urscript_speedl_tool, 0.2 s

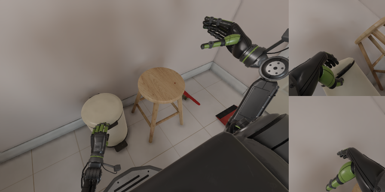R 205 241 452, -96 6 27, 25 -26 93, 96, tips 15 -12 123, 21 106 124, 4 106 125, -13 107 122, -28 104 102. L -201 713 314, 2 58 82, -2 82 -58, 48, tips 15 -15 124, 21 -78 125, 4 -78 125, -12 -79 122, -27 -81 109. Camera 1083, 0 79 61, 100 0 0

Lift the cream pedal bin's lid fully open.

speedl(in_tool([0.000, 0.000, 0.000, 0.00, 0.00, 0.00]), a=5) # right
rq_move(0) # right
set_thumb([0.000, 0.000, 0.000]) # right
set_index([0.000, 0.000, 0.000]) # right
set_middle([0.000, 0.000, 0.000]) # right
set_ring([0.000, 0.000, 0.000]) # right
set_little([0.000, 0.000, 0.000]) # right
speedl(in_tool([0.007, -0.008, 0.019, 0.00, 0.00, 0.00]), a=5) # left
rq_move(128) # left
set_thumb([0.000, 0.000, 0.000]) # left
set_index([0.000, 0.000, 0.000]) # left
set_middle([0.000, 0.000, 0.000]) # left
set_ring([0.000, 0.000, 0.000]) # left
set_little([0.000, 0.000, 0.000]) # left
